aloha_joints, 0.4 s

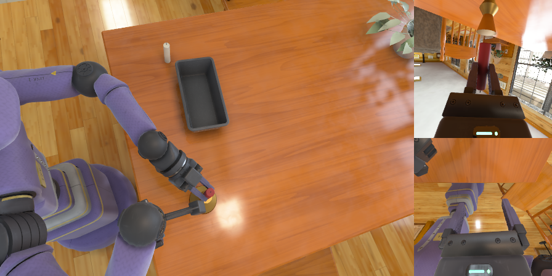R joints 125 70 -83 114 -69 113 -131, 318 -247 184, 0 0 -100, 0 -100 0, 68. L joints 103 -5 -88 72 -115 37 30, 459 -230 148, 43 -75 -51, 87 50 1, 18. Torso joints 195. Camera 369 -271 777, 23 25 -94, 90 -42 11
[1.790, -0.089, -1.530, 1.264, -2.014, 0.641, 0.521, 0.27, 2.182, 1.224, -1.447, 1.994, -1.211, 1.971, -2.287, 1.00, 0.195]

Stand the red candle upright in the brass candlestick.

[1.784, -0.096, -1.532, 1.265, -2.036, 0.640, 0.545, 0.00, 2.182, 1.224, -1.447, 1.995, -1.211, 1.971, -2.287, 1.00, 0.195]
